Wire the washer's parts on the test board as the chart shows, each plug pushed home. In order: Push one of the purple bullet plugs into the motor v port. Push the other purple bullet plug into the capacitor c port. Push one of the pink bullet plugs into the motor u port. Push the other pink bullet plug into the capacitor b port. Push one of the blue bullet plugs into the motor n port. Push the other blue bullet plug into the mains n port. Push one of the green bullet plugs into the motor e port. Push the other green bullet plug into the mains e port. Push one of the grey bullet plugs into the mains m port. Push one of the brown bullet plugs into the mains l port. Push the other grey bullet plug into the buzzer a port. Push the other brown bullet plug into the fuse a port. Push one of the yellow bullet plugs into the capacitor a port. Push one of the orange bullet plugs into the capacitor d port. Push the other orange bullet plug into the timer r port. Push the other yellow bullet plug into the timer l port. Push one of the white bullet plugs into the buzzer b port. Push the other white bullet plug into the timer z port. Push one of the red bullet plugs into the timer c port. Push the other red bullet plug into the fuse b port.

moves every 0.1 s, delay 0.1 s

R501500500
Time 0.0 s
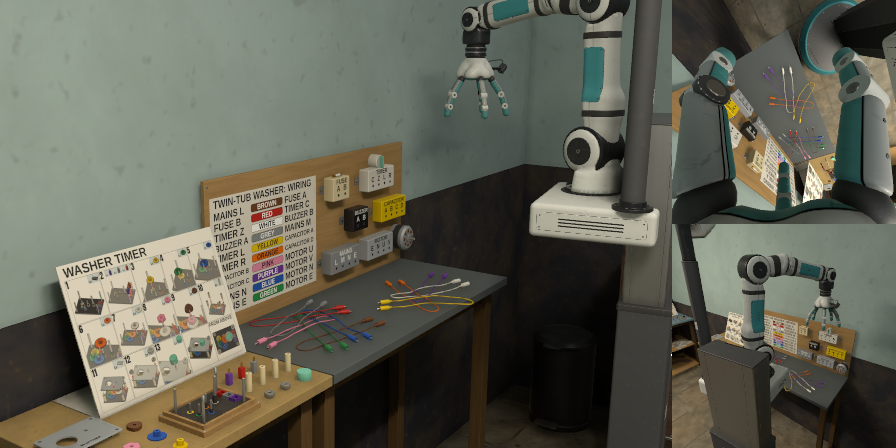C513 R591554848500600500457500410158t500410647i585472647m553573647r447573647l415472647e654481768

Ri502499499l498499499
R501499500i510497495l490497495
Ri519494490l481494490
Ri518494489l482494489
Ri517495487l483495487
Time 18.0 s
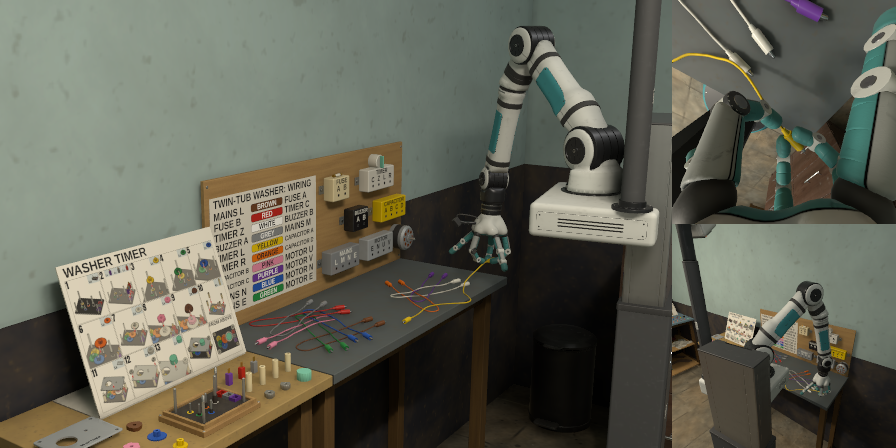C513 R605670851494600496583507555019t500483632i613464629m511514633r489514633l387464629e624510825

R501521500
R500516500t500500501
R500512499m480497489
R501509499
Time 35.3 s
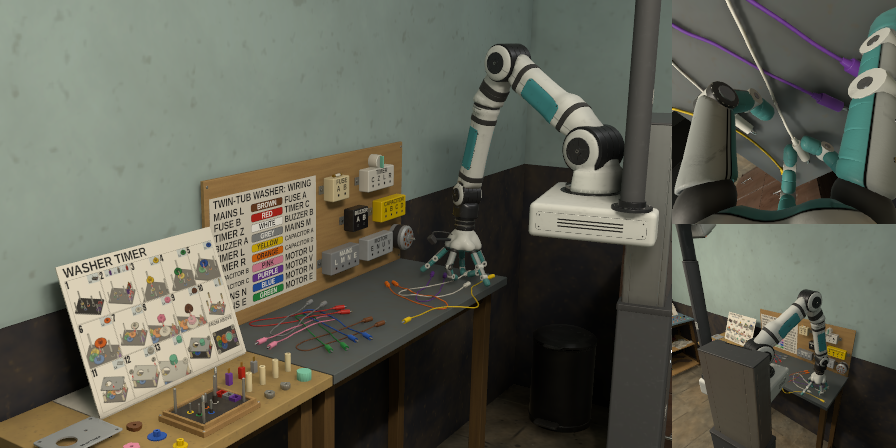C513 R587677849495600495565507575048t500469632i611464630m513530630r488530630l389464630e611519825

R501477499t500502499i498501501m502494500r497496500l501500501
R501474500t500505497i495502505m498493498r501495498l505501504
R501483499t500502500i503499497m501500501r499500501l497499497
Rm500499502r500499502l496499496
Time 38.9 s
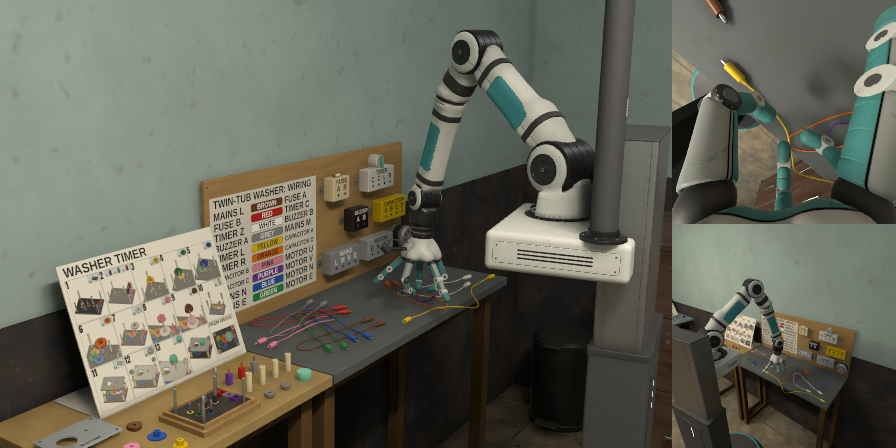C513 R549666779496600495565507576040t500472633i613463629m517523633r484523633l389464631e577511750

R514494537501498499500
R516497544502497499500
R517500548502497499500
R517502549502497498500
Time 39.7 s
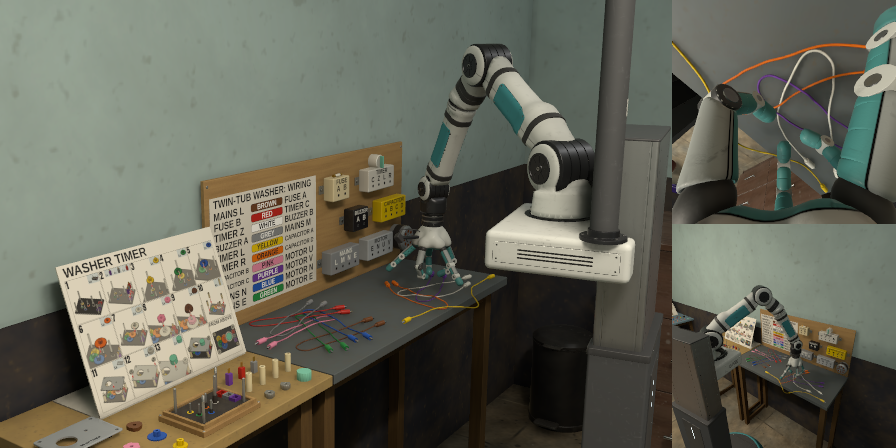C513 R561667816499600498558502582040t500472633i613463629m517523633r484523633l389464631e586522765

R505515515498499494500
R501514505495500491500
R499511500495500491500
R500508499497500494500
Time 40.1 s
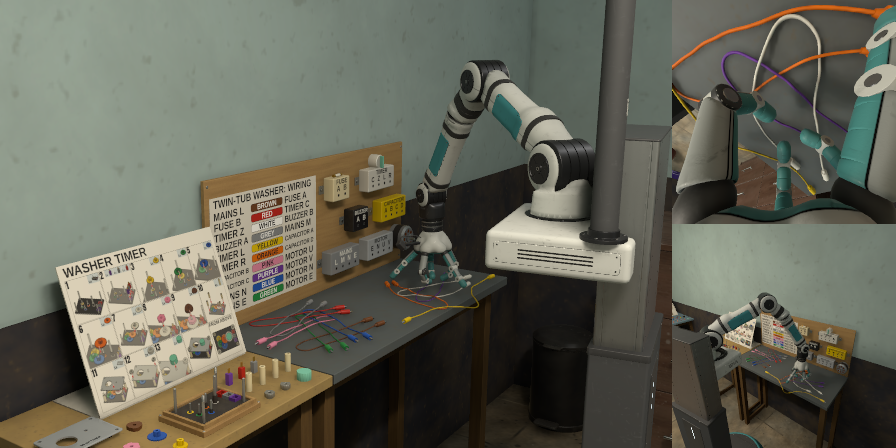C513 R564674822509599493557501582040t500472633i613463629m517523633r484523633l389464631e583532769

R500505499499500497500
R500504498
R500501499500500500500
R499500499
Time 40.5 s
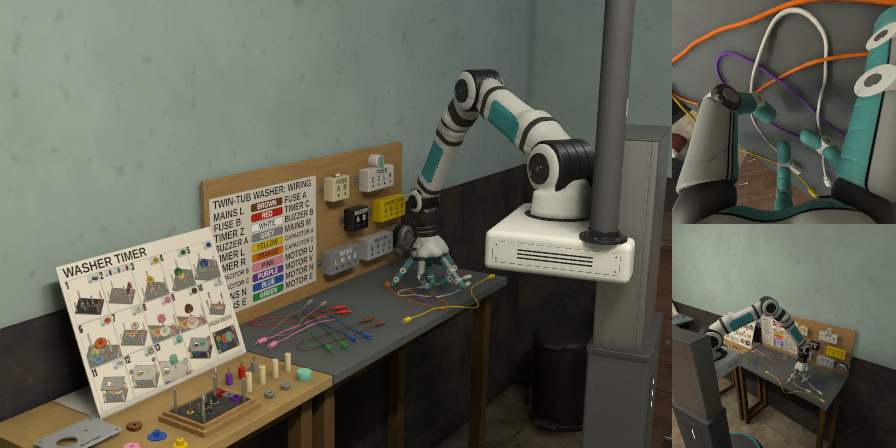C513 R564676822513599491557500582040t500472633i613463629m517523633r484523633l389464631e582534770

R495499498
R489499498
R485499502
R484499506
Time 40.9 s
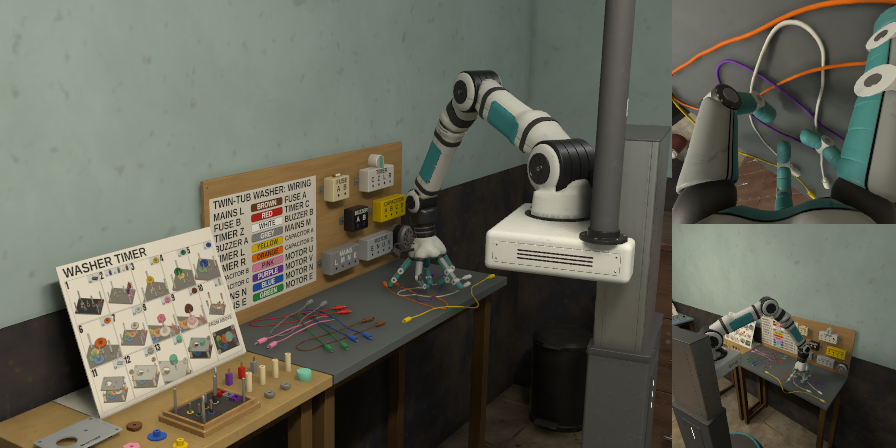C513 R560677822513599491557500582040t500472633i613463629m517523633r484523633l389464631e580536770

R484499508
R485499508
R491499504
R498497501
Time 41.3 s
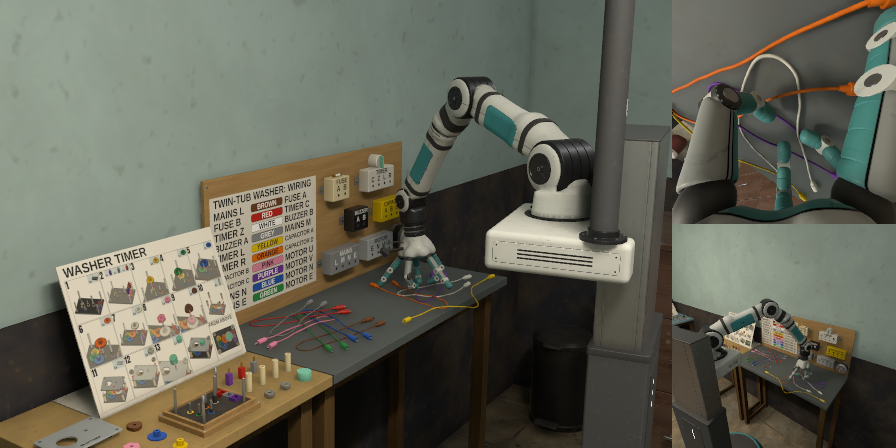C513 R553677826513599491557500582040t500472633i613463629m517523633r484523633l389464631e578539770

R502494498
R504489498
R504485498503500504500
R502483498505500507500
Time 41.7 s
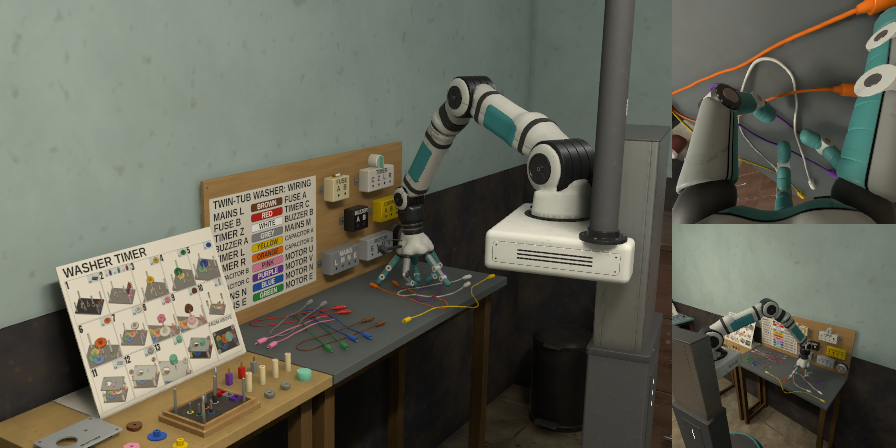C513 R554674825512599492557500582040t500472633i613463629m517523633r484523633l389464631e579535769

R501486498506500508500
R501491499505500508500
R501496499503500505500
hold
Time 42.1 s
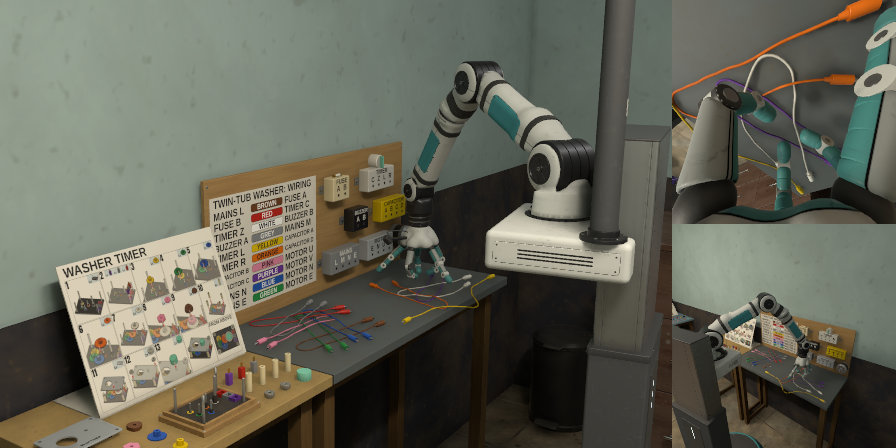C513 R554669825501600499557500582040t500472633i613463629m517523633r484523633l388464630e582528767

hold
R493494498500491501500
R485489496499481501500
R478489494498473501500
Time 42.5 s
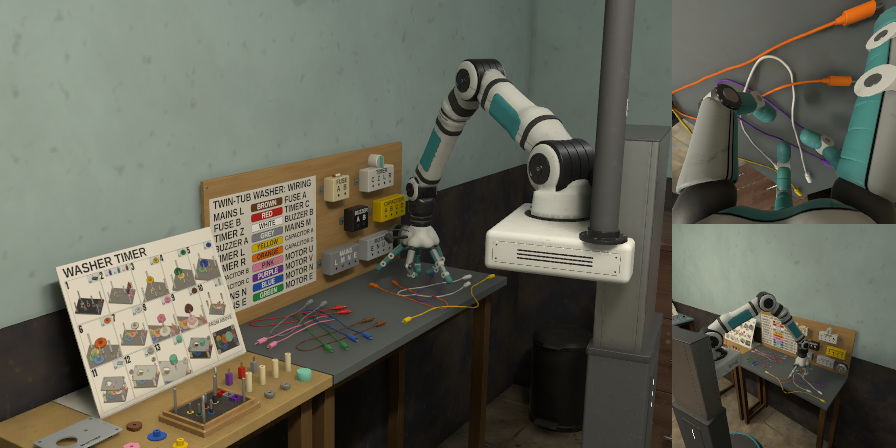C513 R552668825499600500549501587040t500472633i613463629m517523633r484523633l388464630e581527766

R474492494498468501500
R471495496498465501500
R469497496497465500500
R468500498497468500500
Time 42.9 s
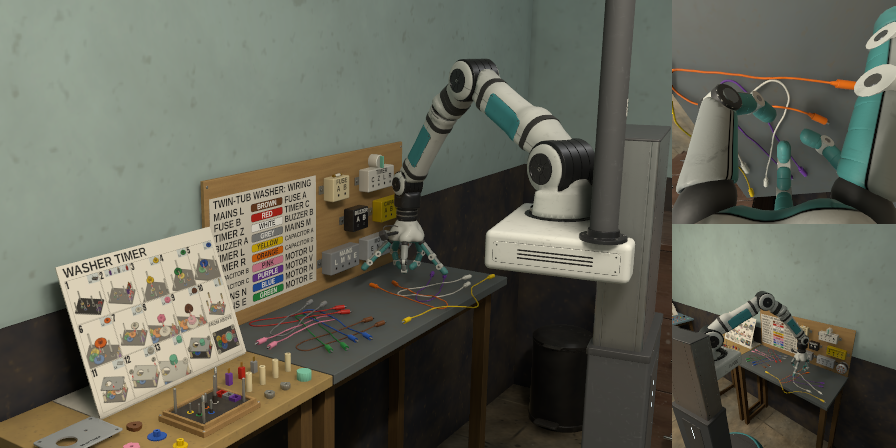C513 R540665823500600496502504600040t500472633i613463629m517523633r484523633l388464630e576530764

R468503501498471500500
R471506505499478500500
R476508507499486500500
R486505504
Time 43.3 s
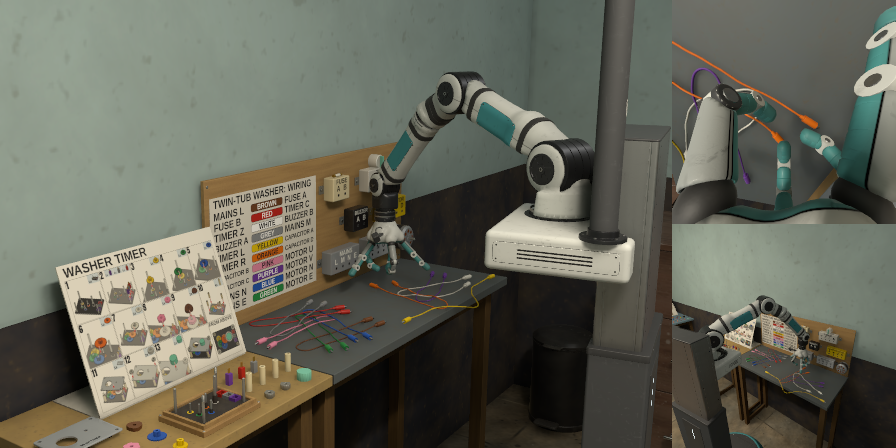C513 R528666824502600493467507594040t500472633i613463629m517523633r484523633l388464630e570537764

R496501501
R501499499501500501500
hold
hold
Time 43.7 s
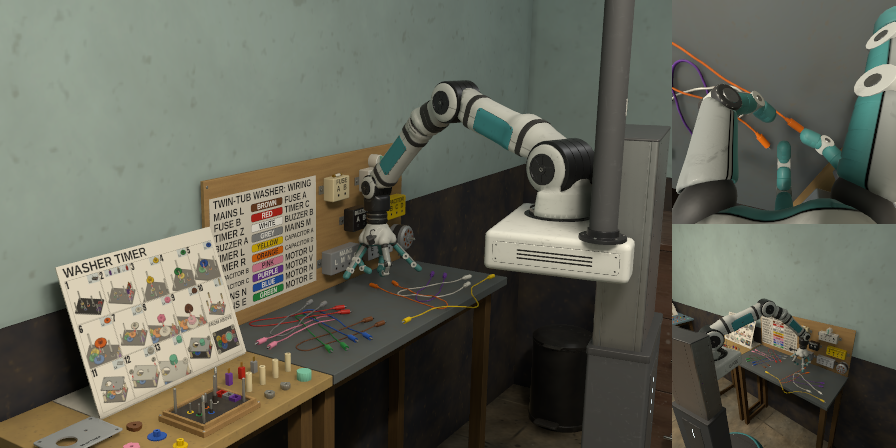C513 R524668825502600493461507592040t500472633i613463629m517523633r484523633l388464630e568540765

R501507502
R502516504500500499500
R503521503
R502520502
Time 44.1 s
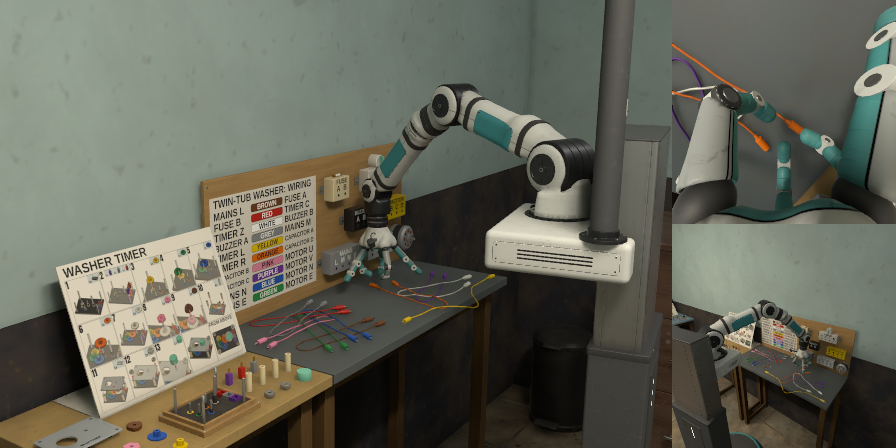C513 R524672826503600493461507592040t500472633i613463629m517523633r484523633l388464630e568544766

R501516501
R501511500
R501507499
R501503499
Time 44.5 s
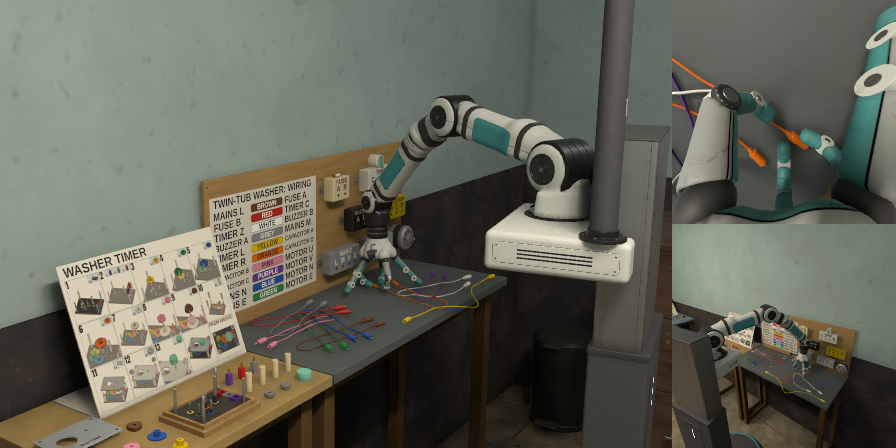C513 R525680826503600493461508592040t500472633i613463629m517523633r484523633l388464630e567550767

hold
Rm499500500
Rt500502500m499499500r501498500l499499499
Rt500505500m497496500r503496500
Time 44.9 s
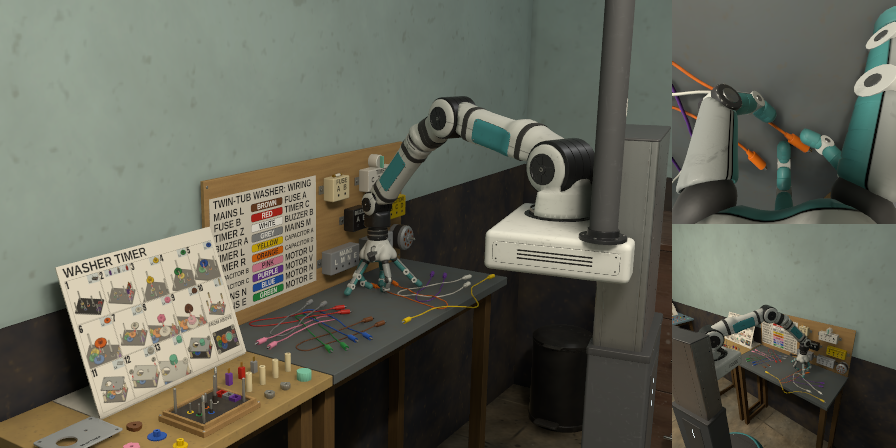C513 R525680827503600494461507592039t500473633i613463629m516522633r484522633l388464630e567550768

Rt500508500m495493500r505493500
Rt500504500m497496500r503496500l499500499
Rt500504500m497496500r503496500
Rt500499500m499500500r501500500
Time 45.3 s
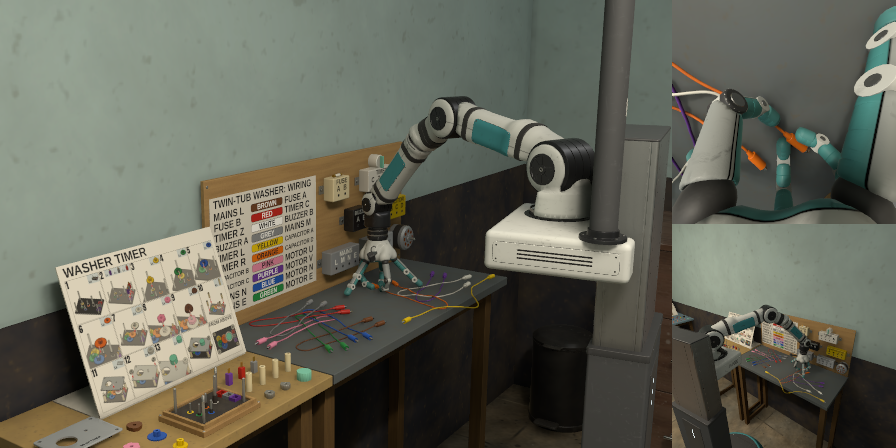C513 R525680826503600493461507592026t500479633i613463629m513517633r487517633l388464630e567550768

Rt500502499i498501502m498498499r502498499l500500499
Rt500504497i495502505m497496497r504497497l502501502
Rt500505497i494502505m496496497r504496497l505502504
Ri494502505m496496497l506502505
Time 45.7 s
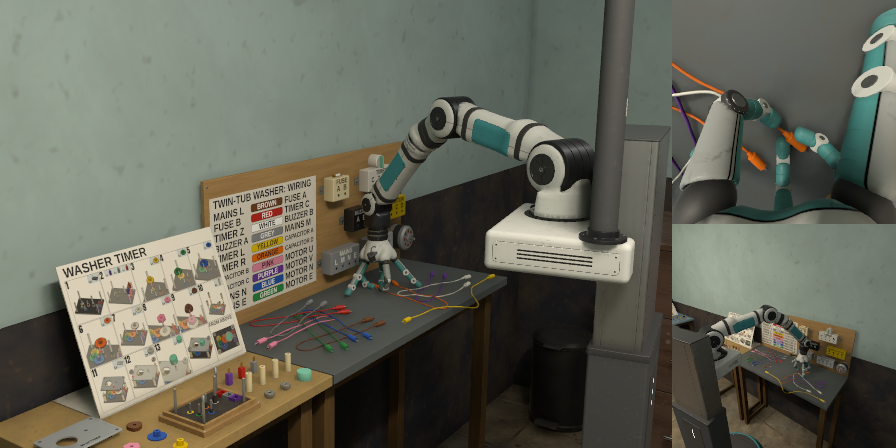C513 R525680826503600493461507592022t500482631i610464632m513515632r488515632l391465633e567550768

Rt500502499i494502505l507502505
Rt500502499i494502505r504498498l506502505
Ri494502505l506502505
R500500499i494502504m496498498l506502505
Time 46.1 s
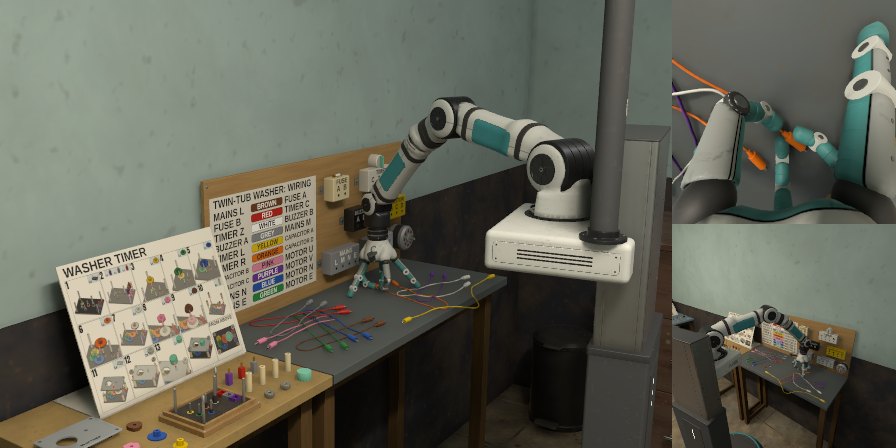C513 R525680826504600493461507592018t500485630i604466637m512513631r488513631l394466635e567550767

Ri496501503
Rt500501500
Ri496501503
R501499499t500501500i497501502
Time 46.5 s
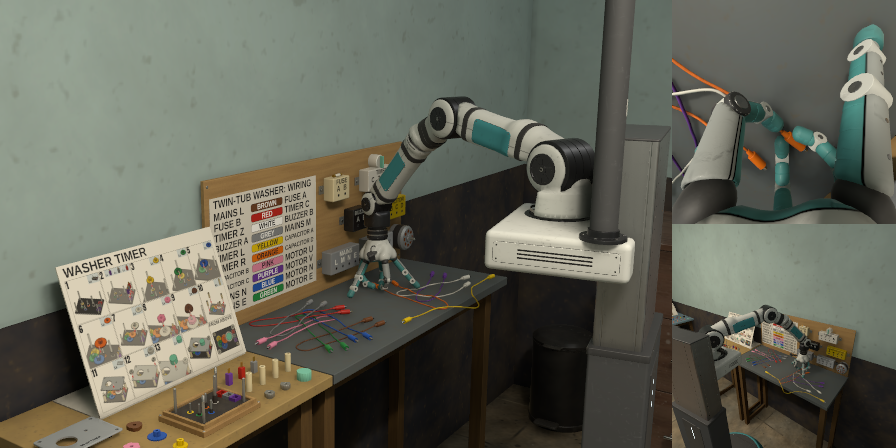C513 R525680826503600493461508592017t500485630i602467638m512513631r488512631l395466636e567551767

R501496499r505498499
R501491499
R501485500t500502499r505498498
R500479500m495498498
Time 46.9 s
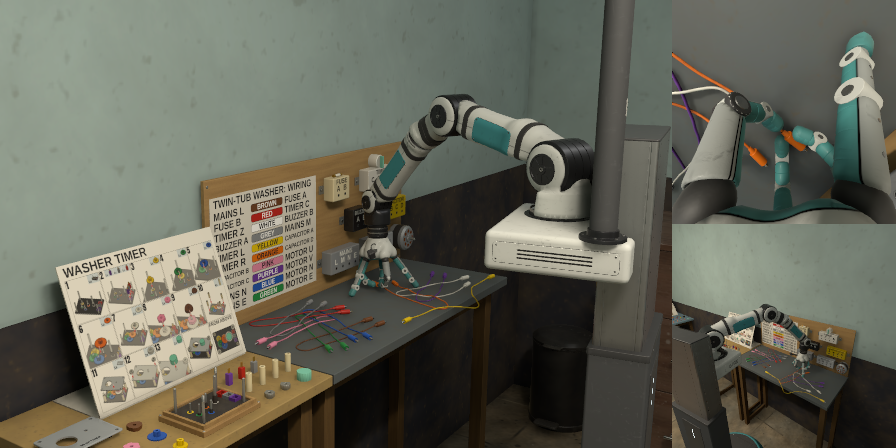C513 R525677827503600493461507592017t500486630i597468642m512513631r488512632l400467640e567548767

R501478499m495498499
R501480499t500497503i514496489m497502502r502502501l491497492
R501484499t500496504r502503501
R500491499t500496504m496502501r503503501
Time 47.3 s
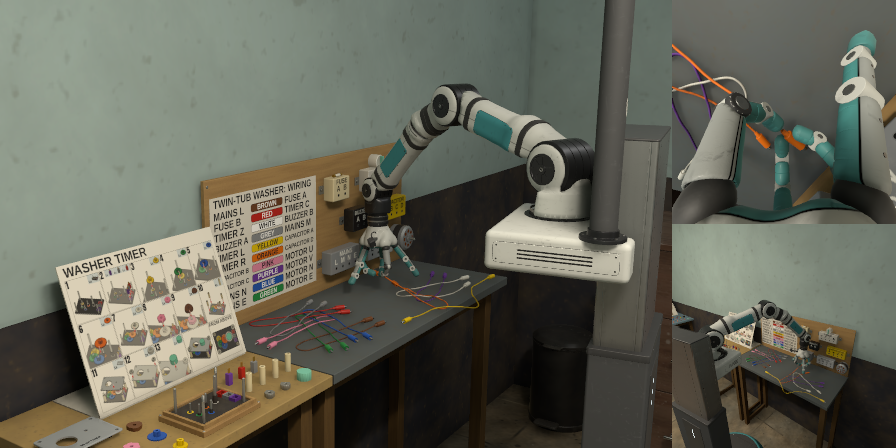C513 R525669826503600494461507592018t500485631i602467638m512513633r488513633l396466637e568543766

Rt500498501r504502500l493498494
Rt500500499m496500499r505501499
Rt500501499m495500498
Ri504498496m495499498r505500498
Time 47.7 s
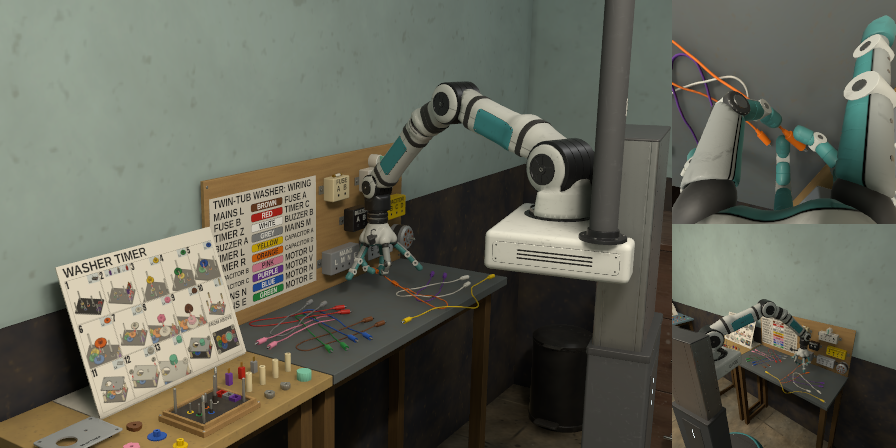C513 R525668826503600493461507592021t500482633i608465634m512515634r488515634l388464630e568541765

Rr506500498
R501497499m494498497r506500497
R501492499i504499496r506499497
R500485498501499501500m494498496r507499497
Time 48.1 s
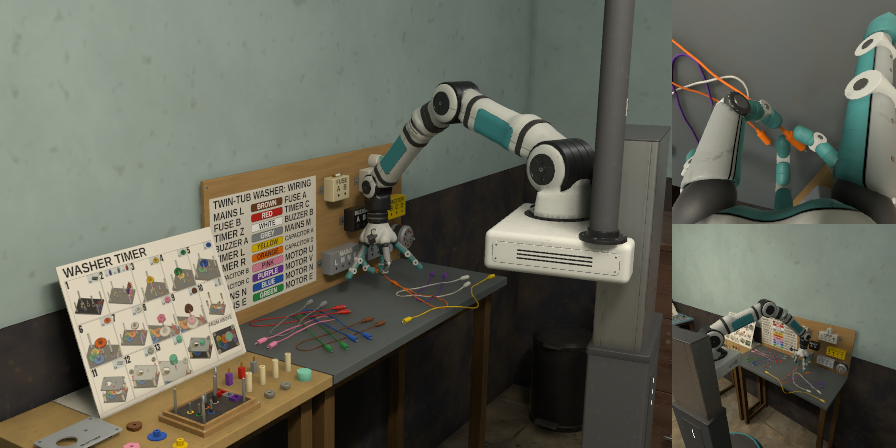C513 R525667826503600493461507592021t500483633i609464632m512515634r488515634l388464630e568541765

R499474495r507499497
R499464493501500501500m493498496
R499454492502500501500r507499497
R498449491502498500500r508499497
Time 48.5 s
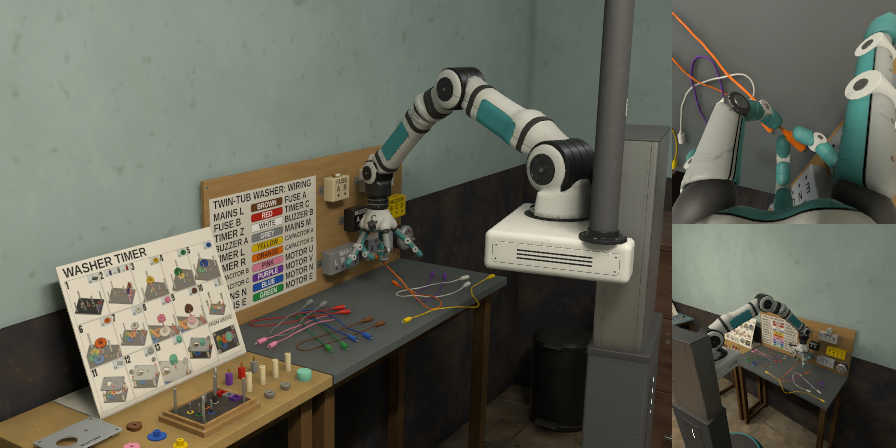C513 R524652824501600496461504592020t500483633i609465632m512515633r488514633l388464630e571528760

R498446491501494500500
R498446491501490501500m492498496r508499496
R499448491501485501500
R501451492501480501500m492497495r508499496
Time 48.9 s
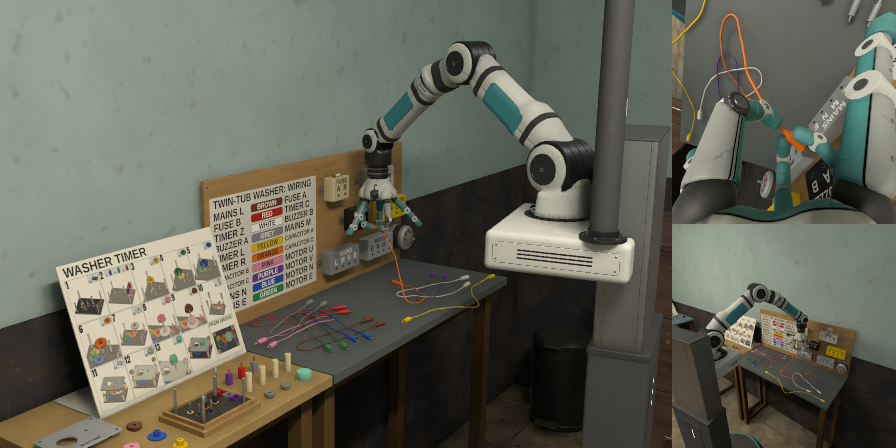C513 R523629821500600499447501585020t500483633i609465632m512514633r489514633l388464630e575514752

R506456492501476500500m491497495r509499496
R513461491501473500500
R520468490500470500500
R527473490500468500500
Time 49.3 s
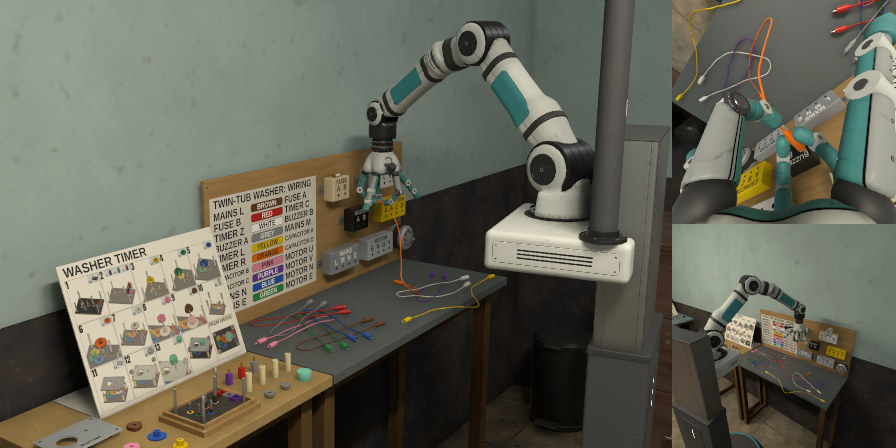C513 R528613817500600500418500557019t500483633i609465632m512514633r489514633l388464630e582503744

R533476490500466500500m490497496
R538477489500465500500m490497495r510500496
R543480488499464500500
R546484486499464499500m490497495
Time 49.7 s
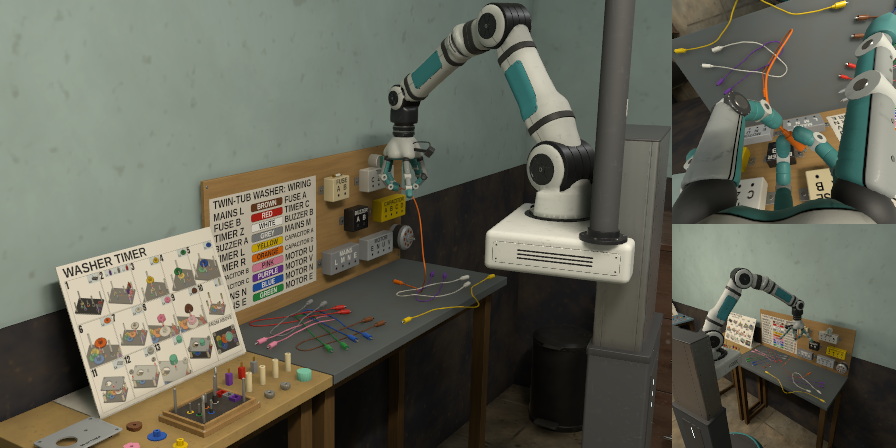C513 R541604813499600501401499515019t500483633i609465632m511514633r489514633l388464630e590496737

R550490485500464499500m489497495
R552494485500465499500
R554497484500467499500r511500496
R555499483500469499500m489498494
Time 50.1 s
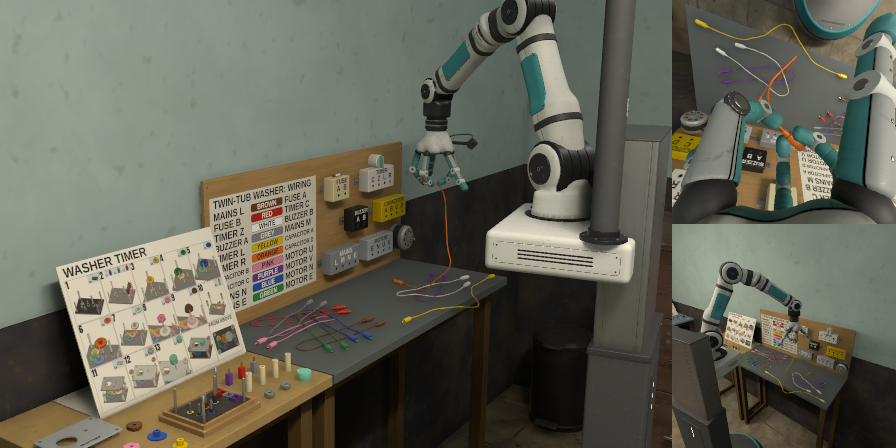C513 R563600807499600500407500462019t500483633i609465632m511514633r489514633l388464630e601488728

R556500483500471500500
R556499484500474500500m488498494
R556498484500478499500r512500496
R555498484500482499500
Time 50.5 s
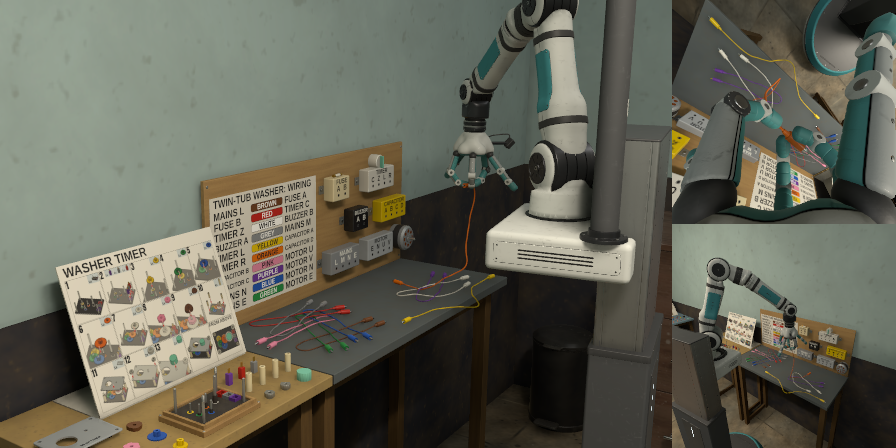C513 R591600799499600500433499426019t500483633i609465632m511514633r489514633l388464630e612483715

R552496485500488499500
R550493485499493499500m488498494r512500495
R547490486499496499500
R544488488r513500495
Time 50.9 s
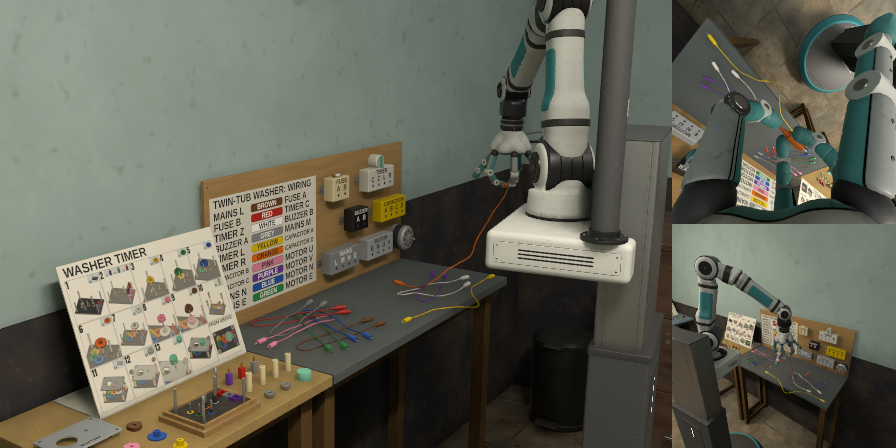C513 R610598794499600500443499418019t500483633i609465632m511514633r489514633l388464630e615482709

R540487489m487498494
R535487490
R528487492
R523489494m487498493r513499494
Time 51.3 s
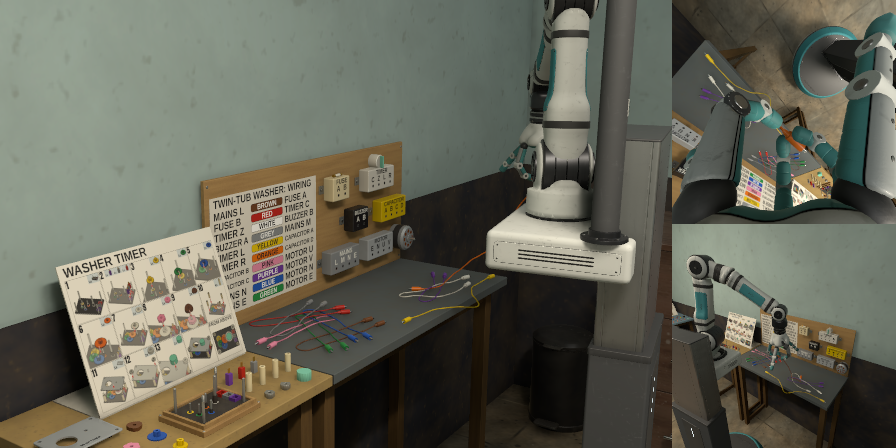C513 R628592789499600500444499417019t500483633i609465632m511514633r489514633l388464630e617481700

R516492496r514499494
R510495497
R504497499500500499500
Rm486498493
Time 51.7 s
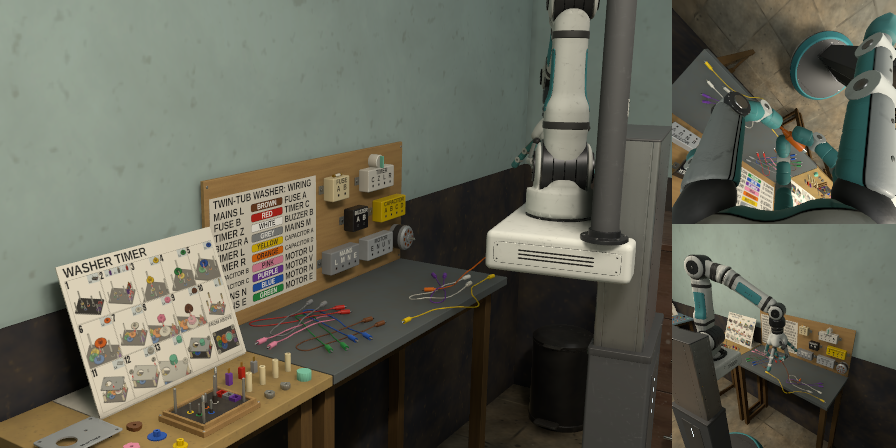C513 R633590787499600500444499417019t500483633i609465632m511514633r489514633l388464630e617481699

hold
Rr514500493
Rr515500493
hold
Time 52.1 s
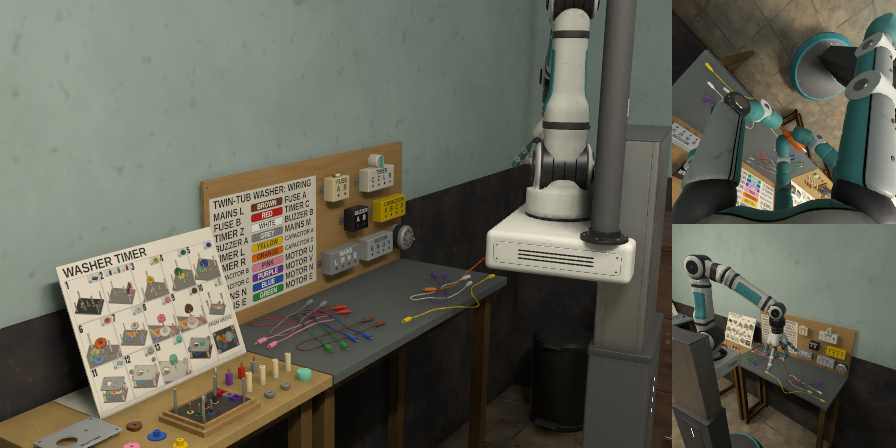C513 R633590787500600500444500417019t500483633i609465632m511514633r489514633l388464630e617481698

hold
R500500501
Rm485498493
hold
Rr516500493
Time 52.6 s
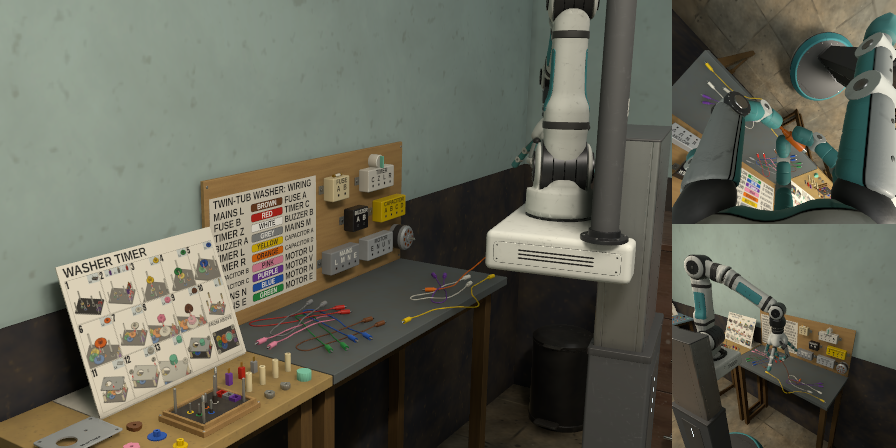C513 R633590788500600500444500417019t500483633i609465632m511514633r489514633l388464630e617481699

hold
R498498500500501500500m485498492
R497496501500503501500
R494492503499506501500
R491488505498510501500
R487485506497514502500m484498493
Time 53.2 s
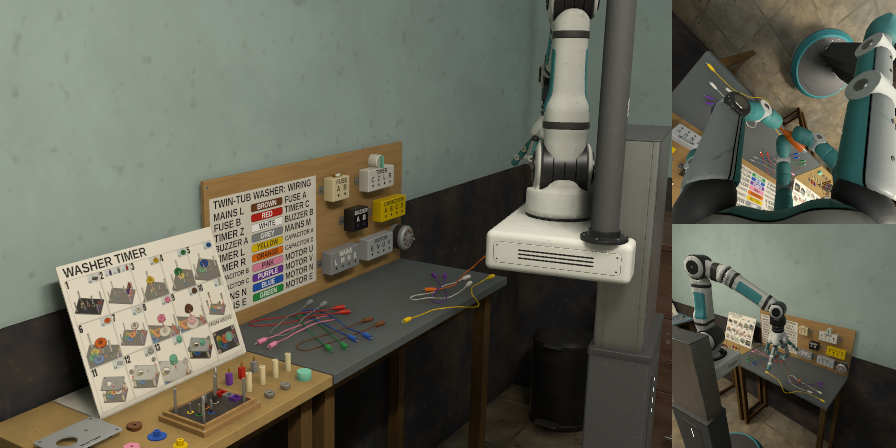C513 R632588788499600499440499420019t500483633i609465632m511514633r489514633l388464630e617481699

R484481508497516503500m484498492
R481478510497519504500r517500492
R477475512496522505500
R474474513496523506500
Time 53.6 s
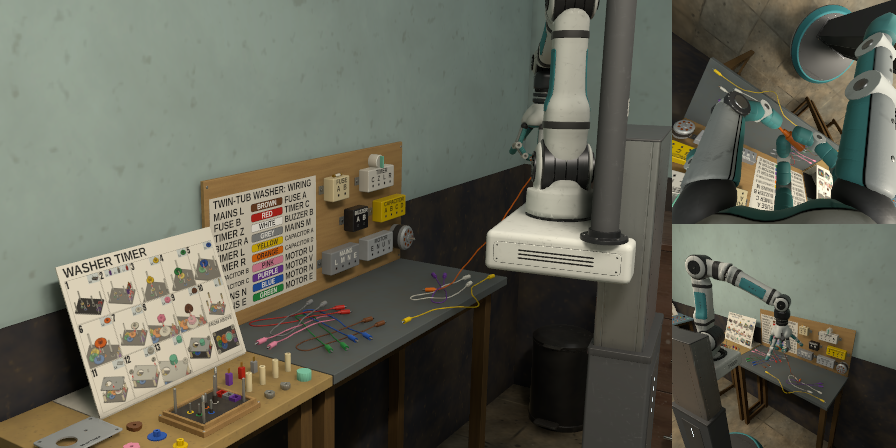C513 R625580792494600496423493437019t500483633i609465632m511514633r489514633l388464630e617481700

R472473515497524506500
R469473515498525506500
R467474516498526507500m483498492
R466475516499527508500
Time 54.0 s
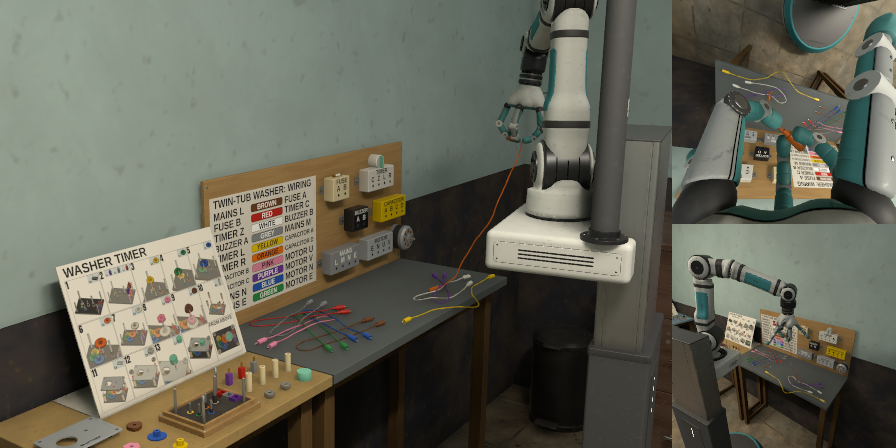C513 R612568798485599495406484470019t500483633i609465632m511514633r489514633l388464630e617481702

R466477517500526508500
R466478516500525507500
R467481515501524507500m483498491r518499491
R469484514501522506500
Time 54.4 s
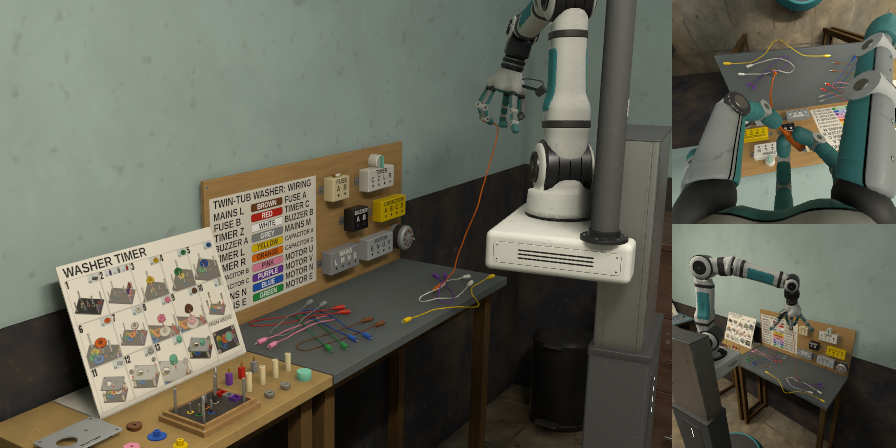C513 R595557806473596503405473512019t500483633i609465632m511514633r489514633l388464630e616481703

R472486513502520506500
R476489511502518505500
R480491509502515504500
R484493507501511503500
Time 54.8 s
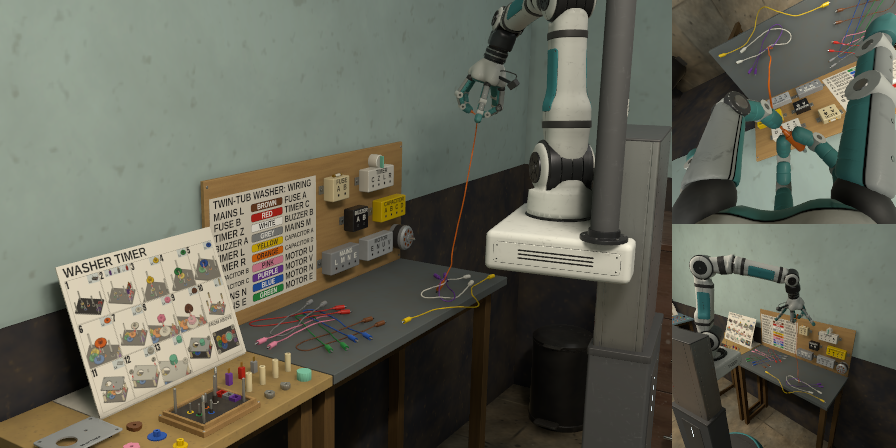C513 R584552811469594513413466536019t500483633i609465632m511514633r489514633l388464630e616481703

R490495504501507502500m482498491
R495497503501504501500
Rr519499491
hold
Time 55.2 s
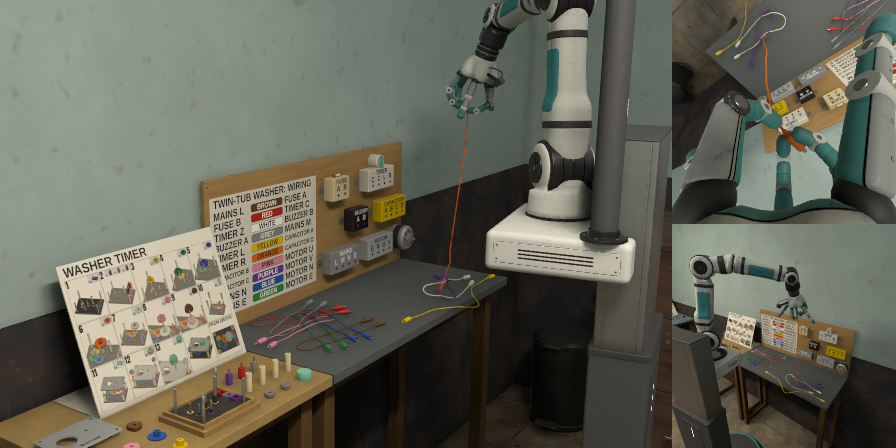C513 R579550814468593518419463546019t500483633i609465632m511514633r489514633l388464630e615481702

hold
hold
Rr519499490
R501500499
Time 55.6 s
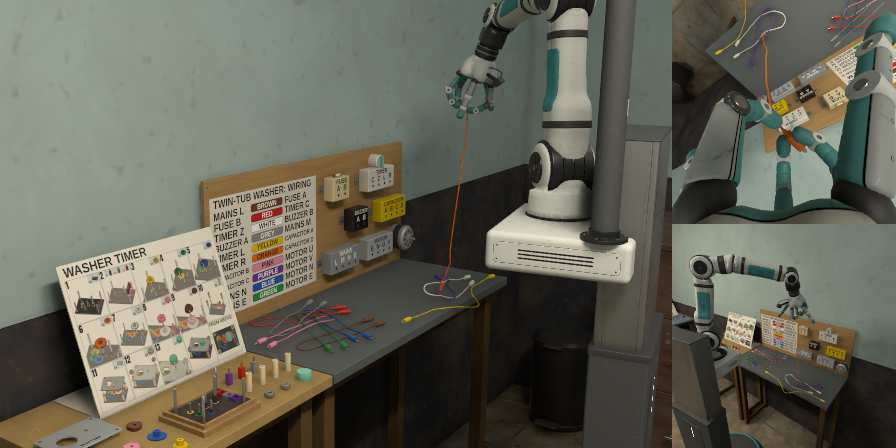C513 R579550814468593518419463546019t500483633i609465632m511514633r489514633l388464630e615481702

Rm482498490
hold
hold
hold
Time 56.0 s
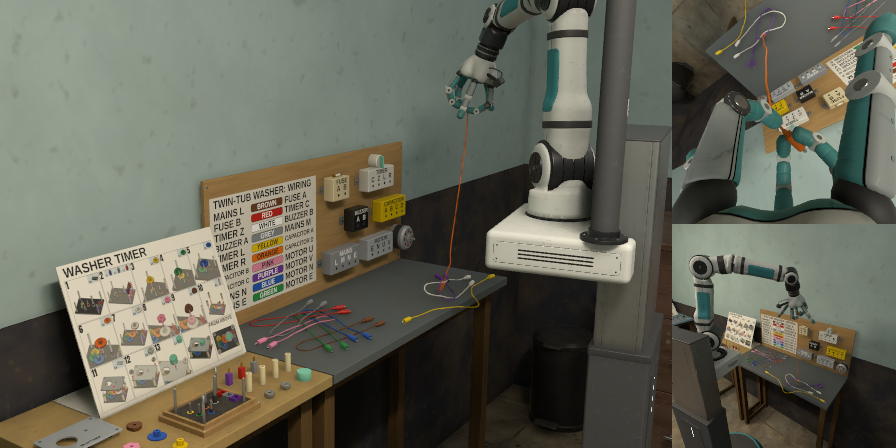C513 R579550814468593518419463546019t500483633i609465632m511514633r489514633l388464630e615481702

Rm481498491r520499490
hold
hold
Rm481498490
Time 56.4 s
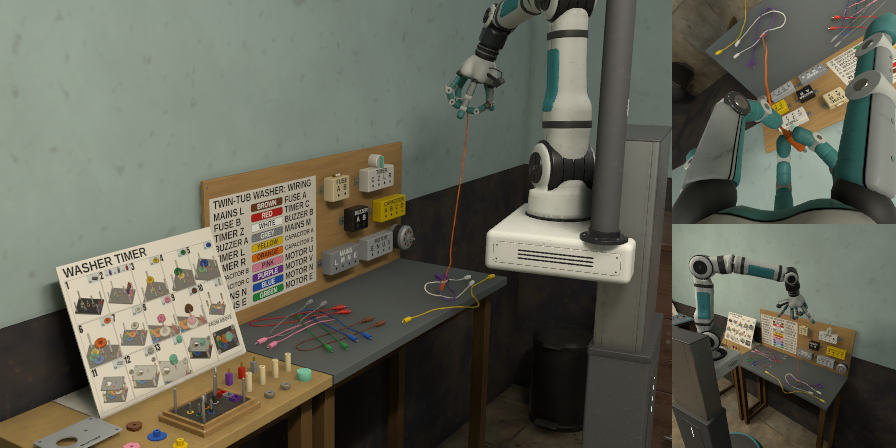C513 R579550814468593518419463546019t500483633i609465632m511514633r489514633l388464630e615481702

Rr520499489
hold
hold
hold
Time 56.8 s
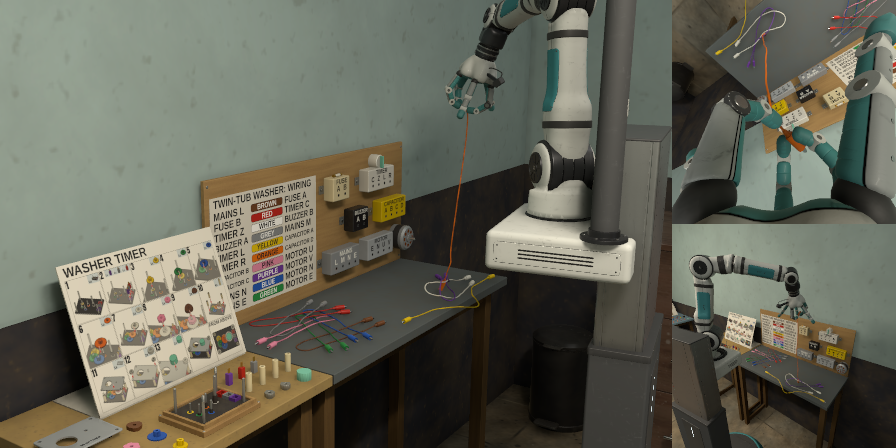C513 R579550814468593518419463546019t500483633i609465632m511514633r489514633l388464630e615481702

hold
R500497499500500501500m480498490
R500496499501501501500
R499494499501501501500
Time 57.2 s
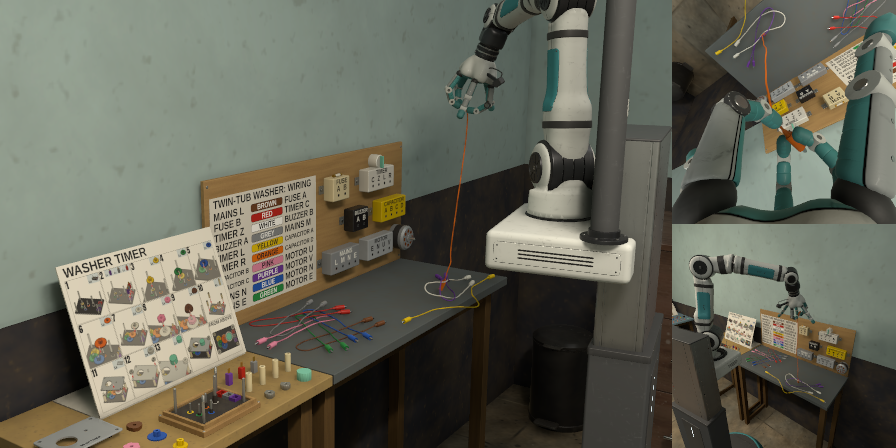C513 R579550814467593518420462546019t500483633i609465632m511514633r489514633l388464630e615481702

R498491499501501502500r521498489
R498489500501501503500
R498488499502502503500
R497488499502502503500m480497489r521498488
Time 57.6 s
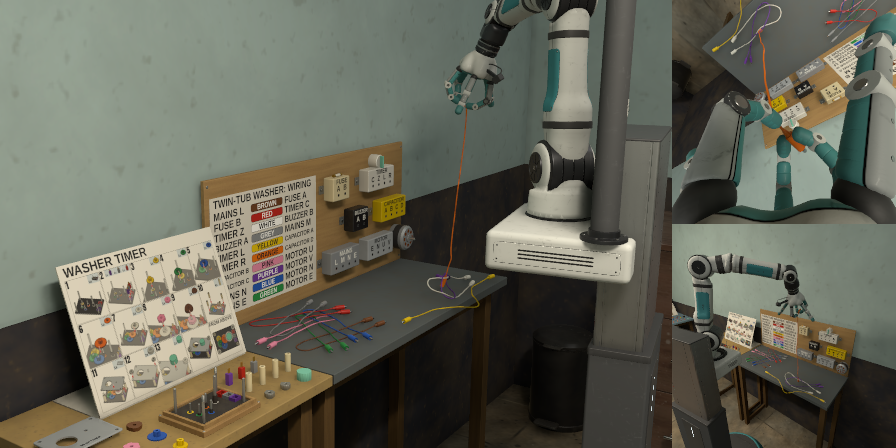C513 R578546814465591521422459547019t500483633i609465632m511514633r489514633l388464630e616481700

R497488498502502503500
R498490499
R499491499501501502500
R499493500501501502500
